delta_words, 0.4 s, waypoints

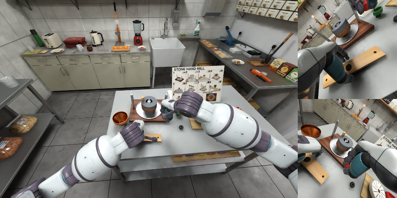R 102 534 399, 0 100 0, -28 0 96, 6, tips 21 40 153, 34 65 154, 9 68 155. L -63 654 346, -8 100 -1, -1 -1 -100, 64, tips 21 -16 153, 33 -101 154, 9 -100 154. Base. Head 1 44. Camera 687, 0 69 72, 100 0 0

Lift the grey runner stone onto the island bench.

R right 46 down 77 near 37 tipaway 0 close 6t501505499i498496498m500498499 L right 8 up 80 away 15 cw 2 open 12t500508500i500494501m500492500 B500500500
